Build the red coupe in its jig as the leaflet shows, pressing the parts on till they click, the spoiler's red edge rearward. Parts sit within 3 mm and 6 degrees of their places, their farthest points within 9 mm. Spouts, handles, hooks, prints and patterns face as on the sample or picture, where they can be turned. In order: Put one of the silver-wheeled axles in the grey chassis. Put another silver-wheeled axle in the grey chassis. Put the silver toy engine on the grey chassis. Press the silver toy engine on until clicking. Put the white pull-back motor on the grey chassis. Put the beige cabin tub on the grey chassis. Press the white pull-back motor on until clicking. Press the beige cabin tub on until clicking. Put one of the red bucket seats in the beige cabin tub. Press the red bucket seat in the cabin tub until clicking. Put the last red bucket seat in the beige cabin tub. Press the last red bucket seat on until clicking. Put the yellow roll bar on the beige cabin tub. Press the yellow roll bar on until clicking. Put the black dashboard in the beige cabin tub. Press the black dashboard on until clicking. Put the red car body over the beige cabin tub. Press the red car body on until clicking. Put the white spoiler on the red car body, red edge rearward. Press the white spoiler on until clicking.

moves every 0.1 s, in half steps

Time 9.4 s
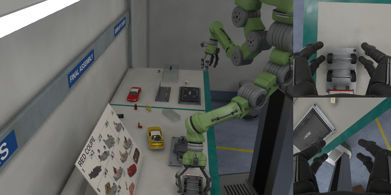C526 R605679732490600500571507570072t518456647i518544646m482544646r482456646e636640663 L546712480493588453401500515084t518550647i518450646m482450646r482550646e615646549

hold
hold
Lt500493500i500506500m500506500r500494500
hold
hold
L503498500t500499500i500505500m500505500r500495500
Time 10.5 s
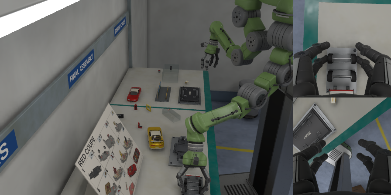C526 R605679732490600500571507571072t518456647i518544646m482544646r482456646e636640663 L546712479493588454401500515045t518532646i518471645m482461646r482539646e616646549

Lt500503500i500494500m500499500r500501500
hold
Li500474505
hold
hold
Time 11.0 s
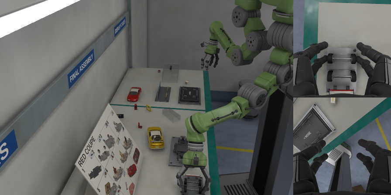C526 R605679732490600500571507570072t518456647i518544646m482544646r482456646e636640663 L546712479493588454401500515064t518540646i518460646m482459646r482541646e616646549

hold
hold
L502486501m500501500r500499500
L502464501
L501438513
L499420533m500502500r500498500
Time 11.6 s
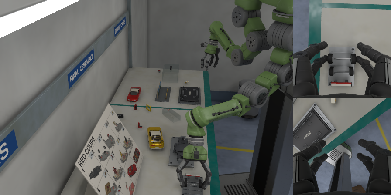C526 R605679732490600500571507571072t518456647i518544646m482544646r482456646e636640663 L546703481493588453401500515065t518540646i518460646m482459646r482541646e616644550

L495426563m500502501r500498501
L494454591
L493482610
L491496616m500503500r500498500
L491500616501498498500
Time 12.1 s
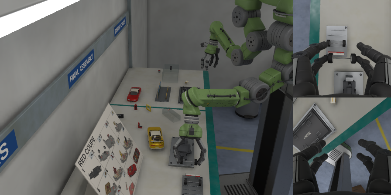C526 R605679732490600500571507570072t518456647i518544646m482544646r482456646e636640663 L544695506493588453401500515065t518540646i518460646m482459647r482541647e621643559

L491500616r500497499
L493504615
L492510612m500503499
L494522591
L496532561
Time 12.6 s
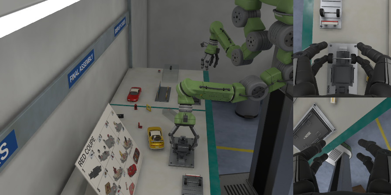C526 R605680733490600500571507571072t518456647i518544646m482544646r482456646e636640663 L542698532494588453401500514065t518540646i518460646m482459647r482541647e623644567

L498532530
hold
L502504501r500497500
hold
hold
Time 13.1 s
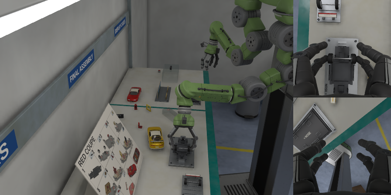C526 R605679732490600500571507571072t518456647i518544646m482544646r482456646e636640663 L542702534494588454401500514065t518540646i518460646m482459647r482541647e622646568

L501508498499500502500r500496500
L502518497499502502500
L502524497
L501522498
L503522500
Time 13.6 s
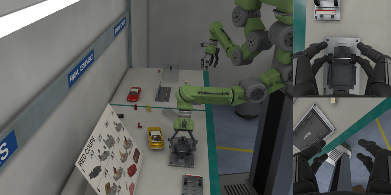C526 R605680732490600500571507570072t518456647i518544646m482544646r482456646e636640663 L542707534493588453401500515065t518540646i518460646m482459647r482540647e623647568

L503518500
L503510500
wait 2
Lm500504499
Lt500503500i500497500m500501500r500499499
Lt500509500i500492500m500494500r500506499
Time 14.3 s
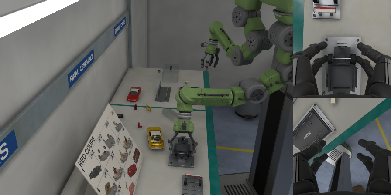C526 R605680732490600500571507570072t518456647i518544646m482544646r482456646e636640663 L542709534493588453401500515067t518541646i518458646m482459646r482541646e623648568

Lm500492500r500508499
Li500494500m500492500r500508500
hold
Lm500498500
hold
hold
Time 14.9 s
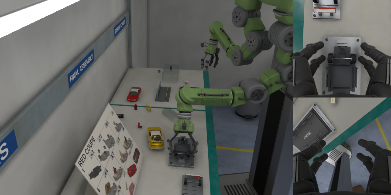C526 R605680732490600500571507570072t518456647i518544646m482544646r482456646e636640663 L542709534493588453401500515082t518549646i518452646m482451646r482549646e623648568

L503478500t500501500i500498500m500499500
L502456494
L506442467
L512446438
L516466411
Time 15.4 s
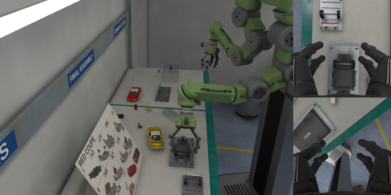C526 R605680733490600500571507570072t518456647i518544646m482544646r482456646e636640663 L543698526493588453401499515084t518550646i518450646m482450646r482549646e624645566

L517486397
L517498389
L517500389500498500500
L516506394
L515514403
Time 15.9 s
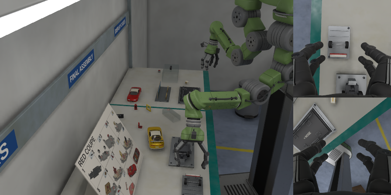C526 R605679732490600500571507570072t518456647i518544646m482544646r482456646e636640663 L547698498493589454401500514084t518550646i518450646m482450646r482549646e622645558

L512526430
L508532461
L505524486
L502510497
L502500501
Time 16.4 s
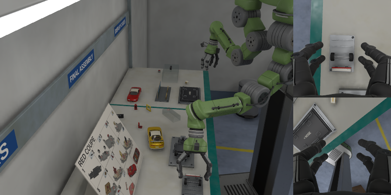C526 R605679732490600500571507571072t518456647i518544646m482544646r482456646e636640663 L548704490493588454401500514084t518550646i518450646m482450646r482549646e621646555

hold
L502500501
L502510501
L502520501500502500500
L502528501
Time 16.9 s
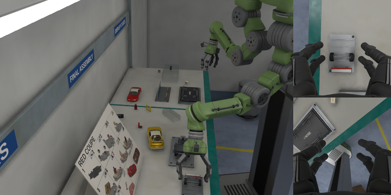C526 R605679732490600500571507570072t518456647i518544646m482544646r482456646e636640663 L548706491493588454401500515084t518550646i518450646m482450646r482549646e621647555

L503530500
L502526501
L502522501
L502512501
hold
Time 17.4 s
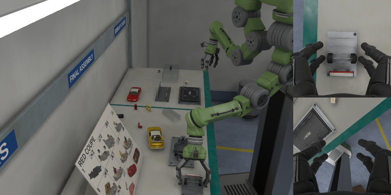C526 R605679732490600500571507571072t518456647i518544646m482544646r482456646e636640663 L548712491493588454401500515084t518550646i518450646m482450646r482549646e620649555

hold
Lt500497500i500504500m500503500r500496500
Lt500494500i500506500m500505500r500494500
Lt500495500m500505500
Li500506500m500505500r500494500
Lt500499500i500505500m500505500
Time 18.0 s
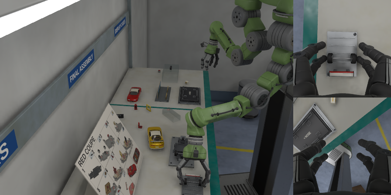C526 R605679732490600500571507570072t518456647i518544646m482544646r482456646e636640663 L548712491493588454401500515072t518544646i518456646m482456646r482543646e620649555

Lt500499500m500505500
Lt500500501i500501500m500501500r500499500
Lt500489500i500515499m500514499r500485499
Lt500477496i500532493m500531493r500468493
Lt500467491i500545484m500546484r500454484
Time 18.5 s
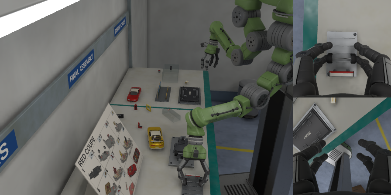C526 R605679732490600500571507570072t518456647i518544646m482544646r482456646e636640663 L548712491493588454401500515034t518528645i518478643m482460646r482538646e620649555

Lt500506500i500489501m500500501r500502500
Li500474506m500499500
Lr500503500
Lt500508501
Li500495500m500501500
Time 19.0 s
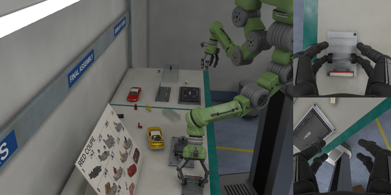C526 R605679732490600500571507570072t518456647i518544646m482544646r482456646e636640663 L548712491493588454401500515063t518540646i518461647m482459646r482542646e620649555

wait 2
Lm500502500
L503494500r500499501
L502474501
L501450506
L500430527r500498500
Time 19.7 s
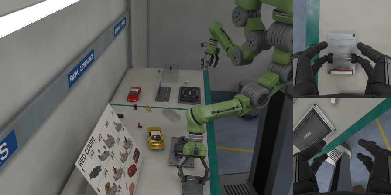C526 R605679732490600500571507571072t518456647i518544646m482544646r482456646e636640663 L548709491493588454401500515064t518540646i518460647m482459647r482542647e621648555

L500424552m500502500r500497500
L500448583
L498476606
L497496618r500497499
L497500618
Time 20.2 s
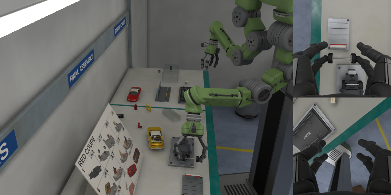C526 R605679732490600500571507570072t518456647i518544646m482544646r482456646e636640663 L547696512492588453401499515064t518540646i518460647m482459647r482541647e626646563

L499500619
L499500619
L496500620m500503500
L496502620
L499508616r500497500
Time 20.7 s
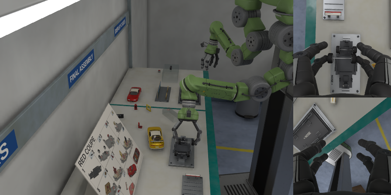C526 R605679732490600500571507571072t518456647i518544646m482544646r482456646e636640663 L546696542493588453401500515064t518540646i518460647m482459647r482541646e628646569

L500516608501500498500
L501528579
L499534546
L502528518
hold
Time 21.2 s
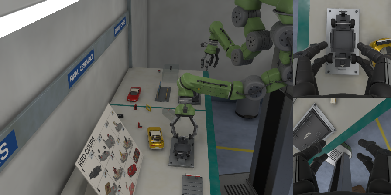C526 R605680733490600500571507571072t518456647i518544646m482544646r482456646e636640663 L546703560494588453401501515064t518540646i518460647m482459647r482541647e625647573

hold
Lm500504500
hold
hold
L500508500
L498516499r500496500
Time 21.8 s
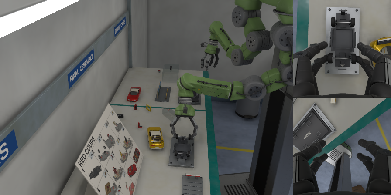C526 R605680733490600500571507570072t518456647i518544646m482544646r482456646e636640663 L546703560493588454401500515064t518540646i518460647m482460647r482541647e625647573

L500520500
L500518500502500501500
L503518500
L501516498
hold
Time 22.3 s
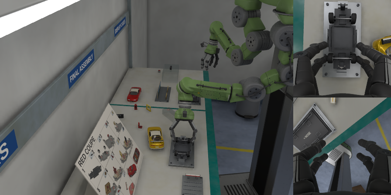C526 R605680732490600500571507570072t518456647i518544646m482544646r482456646e636640663 L545708560493589454401500515064t518540646i518460647m482460647r482541647e625649573

hold
L503500500
L503500500
hold
hold
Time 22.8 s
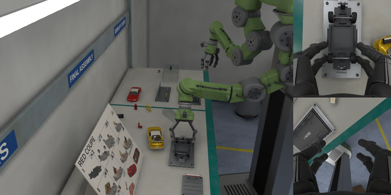C526 R605680732490600500571507570072t518456647i518544646m482544646r482456646e636640663 L545709560493589454401500515064t518540646i518460647m482460647r482541647e625649573

Lt500504500i500497500m500500499r500499500
Lt500509500i500491500m500494500r500506500
Lm500492500r500507500
Lm500492500r500508500
Lm500496500
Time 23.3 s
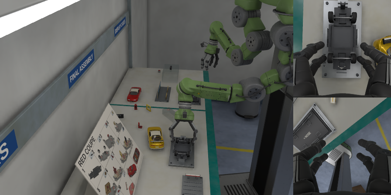C526 R605680732490600500571507570072t518456647i518544646m482544646r482456646e636640663 L545709560493589454401500515081t518548646i518452647m482453647r482547647e625649573

hold
Lr500501500
hold
hold
Rt500503500i500497500m500497500r500503500 L500474500t500497500i500503500m500503500r500498500
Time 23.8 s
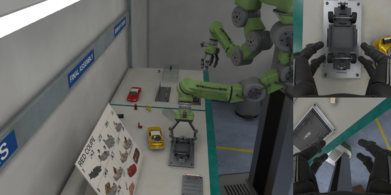C526 R605680732490600500571507570072t518456647i518544646m482544646r482456646e636640663 L545709560493589454401500515082t518549646i518451647m482451647r482549647e625649573

Rt500508500i500491500m500491500r500509500 L498448503502502501500t500491500i500509500m500508500r500492500
Rt500512500i500488500m500488500r500512500 L486422510507506497500t500488500i500512500m500512500r500488500
Rt500512500i500488500m500488500r500512500 L477414515512510496500i500512500m500512500r500488500
Rt500512500i500488500m500488500r500512500 L470424518515510496500t500490500i500512500m500512500r500488500
Rt500505499i500493499m500493499r500507499 L475450514512510496500t500489500i500512500m500512500r500488500
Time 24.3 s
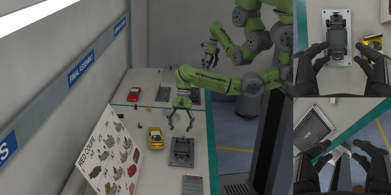C526 R605680733490600500571507570044t518470647i518530647m482530647r482470647e636640663 L541692563492592461402500521055t518536647i518465647m482465647r482536647e621643574

Rt500520494i500472491m500472491r500528491 L484474508507506497500t500495499i500507499m500507499r500493499
Rt500504500i500497500m500497500r500503500 Lt500480494i500528491m500529491r500471491
Rt500511497i500486496m500486496r500514496 Lt500497500i500503500m500503500r500497500
Rt500493503i500510504m500510504r500490504 Lt500488498i500516496m500516496r500483496
Lt500506503i500489504m500489504r500510504
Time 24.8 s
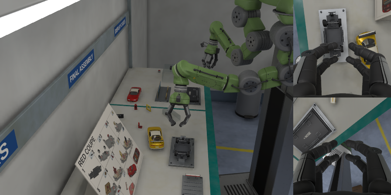C526 R605680732490600500571507571016t518483644i518515643m482515643r482485643e636640663 L538689564492593464403501523023t518521644i518483644m482483644r482518644e619641574

Lt500505502
Lt500507502
R504498498 L503500500
hold
L503500500
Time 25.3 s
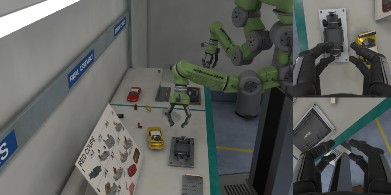C526 R605679732490600500571507571031t518476647i518523646m482523646r482477646e636640663 L538689564492593464403501523036t518526647i518474646m482474647r482525647e619641574

hold
hold
B500498499
B502491495
B504480489
B506468483
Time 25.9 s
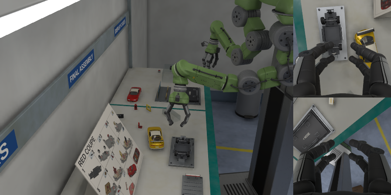C526 R606679735490600501572506570031t518476647i518524646m482524646r482476646e635640667 L537689568491593465403500524036t518526647i518474647m482474647r482525647e617641578

B507459478
B508451473
B508444470
B509440467
L504498498 B510438466
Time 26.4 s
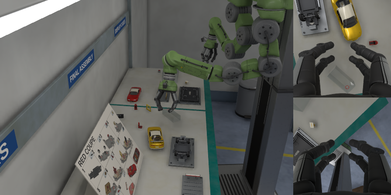C526 R610679766491600501578507562031t518476647i518524646m482524646r482476646e633640694 L525689606488593465406501534036t518526647i518474647m482474647r482525647e607641607

B510437465
B509438467
B509442469
B508448471
B507455475
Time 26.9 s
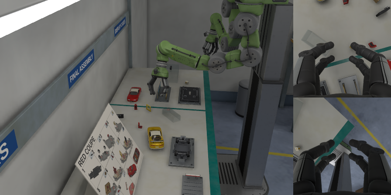C526 R619680801491600502585507553031t518476647i518524646m482524646r482476646e633640726 L517689652484593466410501544036t518526647i518474647m482474647r482525647e597641643

B506464480
B505474486
B503485491
hold
hold
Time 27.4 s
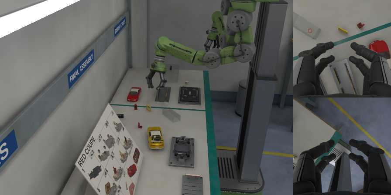C526 R624680815491600502587507549031t518476647i518524646m482524646r482476646e635640739 L515689670482593467413501548036t518526647i518474647m482474647r482525647e595641658

hold
hold
hold
hold
hold
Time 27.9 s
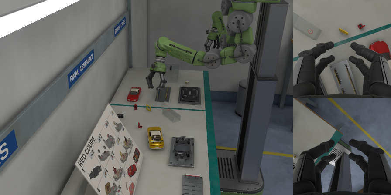C526 R624679814491600503587507549031t518476647i518524646m482524646r482476646e635640739 L515689670483593467412501548036t518526647i518474647m482474647r482525647e595641657

hold
hold
R472500495502492501500
R437502495503484502500
R409506494502478504500
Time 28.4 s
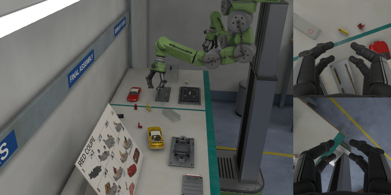C526 R620680814490599503585507552032t518476647i518524646m482524646r482476646e635640739 L515689670482593467412501548036t518526647i518474647m482474647r482525647e595641657

R399506495504476505500
R391506494504474505500e497514522 Le500498500
R390506493505474506500e490514527
R390506493505474506500
R390504493504474508500
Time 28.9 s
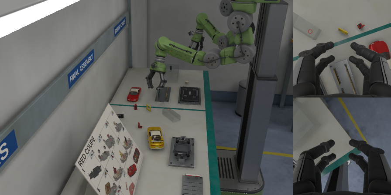C526 R590682812487599504570507571032t518476647i518524646m482524646r482476646e634643745 L515689670482593467413500548036t518526647i518474647m482474647r482525647e595641657

R390504493504474508500
R391504494505474506500
R390506493505474506500
R390504493507472507500
R390506493507472507500
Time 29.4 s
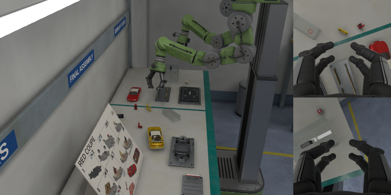C526 R562684811482598504551506586032t518476647i518524646m482524646r482476646e624643754 L515689670482593467413501548036t518526647i518474647m482474647r482525647e595641657

R391504494508474506500
R390504496508474506500
R391506494508474506500
R396522495507476505500
R406540495505478506500
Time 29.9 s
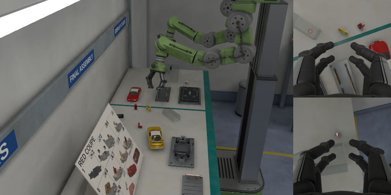C526 R534687809478597505530502595032t518476647i518524646m482524646r482476646e609643762 L515689670482593467413501548036t518526647i518474647m482474647r482525647e595641657

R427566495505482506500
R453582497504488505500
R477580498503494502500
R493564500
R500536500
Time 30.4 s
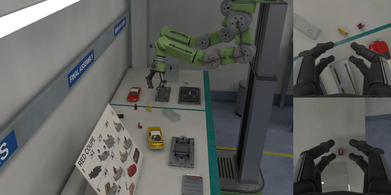C526 R522705809476597505521500598032t518476647i518524646m482524646r482476646e602647764 L515689670482593467413501548036t518526647i518474647m482474647r482525647e595641657

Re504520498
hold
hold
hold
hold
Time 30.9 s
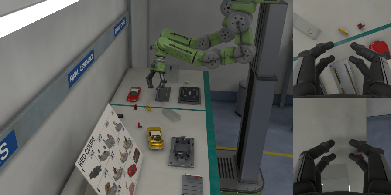C526 R522707809475597505521500598032t518476647i518524646m482524646r482476646e603648764 L515689670483593467412501548036t518526647i518474647m482474647r482525647e595641657

hold
R503476500 Lt500501500i500499500m500499500r500502500
R503452500502496501500 Lt500506500i500493500m500493500r500507500
R505436506508480496500 Lt500507500r500507500
R512436511512462489500
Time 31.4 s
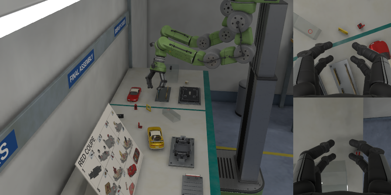C526 R522699810475597506516498599032t518476647i518524646m482524646r482476646e602646764 L515689670483593467412501548046t518531647i518469647m482470647r482530647e595641657

R513448516518448485500
R513470516517442483500
R513486519517440483500
R513492519515440482500
R516498519514440480500
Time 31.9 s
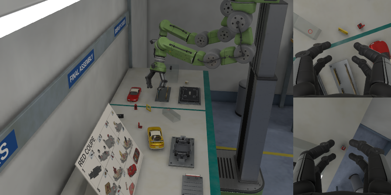C526 R526692815485598511466485593032t518476647i518524646m482524646r482476646e599643766 L515689670483593467413501548050t518533647i518467647m482467647r482533647e595641657

R515498518514440480500
R513502519514440480500
R515506518512440479500
R515512518511440478500
R515520518508440479500
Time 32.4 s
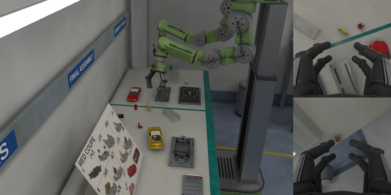C526 R529694820496599516421487560032t518476647i518524646m482524646r482476646e596643768 L515689670482593467413501548050t518533647i518467647m482467647r482533647e595641657

R513532519506440477500
R515546518505446479500
R511554512504460483500
R507552505503478492500
R503532500502490497500
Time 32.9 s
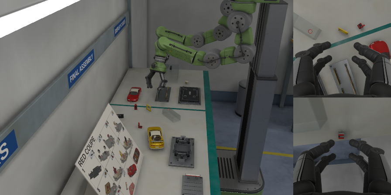C526 R532705824504598520403500524032t518476647i518524646m482524646r482476646e594645769 L515689670482593467413501548050t518533647i518467647m482467647r482533647e595641657

hold
hold
hold
hold
R503512502499504502500
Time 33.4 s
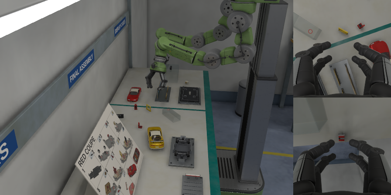C526 R532707824504598520403500522032t518476647i518524646m482524646r482476646e594646769 L515689670482593467413501548050t518533647i518467647m482467647r482533647e595641657

R507526505499508502500
R507534505500506500500
R503530500
R501516498
hold
